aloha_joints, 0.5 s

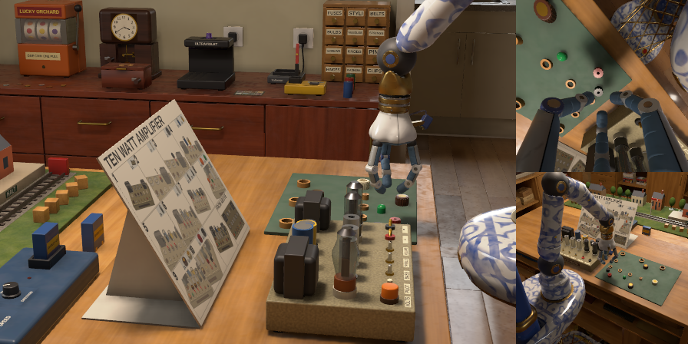R joints 21 7 3 133 0 40 -123, 361 -92 104, 0 1 -100, -27 96 1, 27, tips 0 -22 146, 19 11 146, -19 11 146. Torso joints 510. Base. Camera 341 1435 594, 17 -94 -30, -98 -18 0
[0.361, 0.131, 0.058, 2.314, 0.004, 0.701, -2.149, 0.19, 0.000, -0.022, 0.146, 0.019, 0.011, 0.146, -0.019, 0.011, 0.146, 0.510, 0.000, 0.000, 0.000]

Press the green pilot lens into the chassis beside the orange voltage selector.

[0.528, 0.327, -0.010, 2.146, 0.010, 0.669, -2.428, 0.19, 0.000, -0.022, 0.146, 0.019, 0.011, 0.146, -0.019, 0.011, 0.146, 0.510, 0.000, 0.000, 0.000]
